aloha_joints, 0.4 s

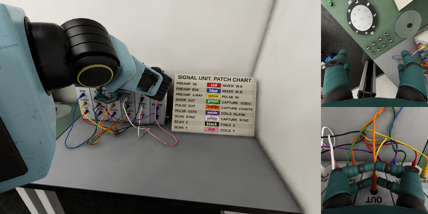R joints 36 52 -33 96 60 -100 -31, 482 -336 143, 0 0 -100, 55 83 0, 0, tips 19 -5 107, 19 5 107, -19 11 107, -19 -11 107. L joints 125 16 -124 70 -50 84 -32, 547 106 361, 0 0 -100, 29 -96 0, 112, tips 19 66 131, 19 -66 131, -19 -66 131, -19 66 131. Torso joints 769. Base. Camera -256 -198 520, 76 -44 -48, -49 -87 3
[2.186, 0.281, -2.167, 1.214, -0.878, 1.458, -0.562, 1.00, 0.019, 0.066, 0.131, 0.019, -0.066, 0.131, -0.019, -0.066, 0.131, -0.019, 0.066, 0.131, 0.620, 0.906, -0.584, 1.676, 1.052, -1.751, -0.542, 0.00, 0.019, -0.005, 0.107, 0.019, 0.005, 0.107, -0.019, 0.011, 0.107, -0.019, -0.011, 0.107, 0.769, 0.000, 0.000, 0.000]

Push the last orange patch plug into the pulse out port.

[2.184, 0.279, -2.167, 1.211, -0.878, 1.458, -0.563, 1.00, 0.019, 0.066, 0.131, 0.019, -0.066, 0.131, -0.019, -0.066, 0.131, -0.019, 0.066, 0.131, 0.627, 0.903, -0.585, 1.663, 1.050, -1.750, -0.550, 0.00, 0.018, 0.004, 0.099, 0.019, -0.009, 0.094, -0.019, -0.004, 0.094, -0.019, 0.003, 0.095, 0.769, 0.000, 0.000, 0.000]
